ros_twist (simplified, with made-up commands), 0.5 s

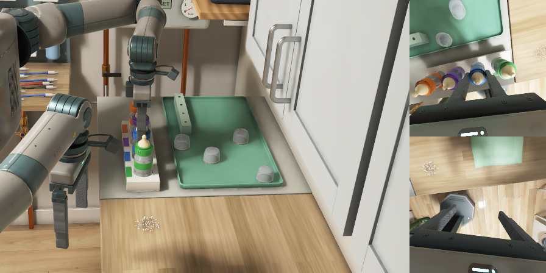R 375 -282 183, 0 0 -100, 0 -100 0, 128. L 420 232 111, 1 0 -100, 19 -98 0, 48. Base. Camera 715 -1343 1052, -6 86 -51, 99 12 8

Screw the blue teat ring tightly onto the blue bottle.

right_twist: {linear: {x: 0.000, y: 0.001, z: 0.000}, angular: {x: 0.00, y: 0.00, z: 0.00}}
right_gripper: {position: 0.128}
left_twist: {linear: {x: 0.000, y: 0.001, z: 0.000}, angular: {x: 0.00, y: 0.00, z: 0.00}}
left_gripper: {position: 0.039}
cmd_vel: {linear: {x: 0.000, y: 0.000}, angular: {z: 0.000}}
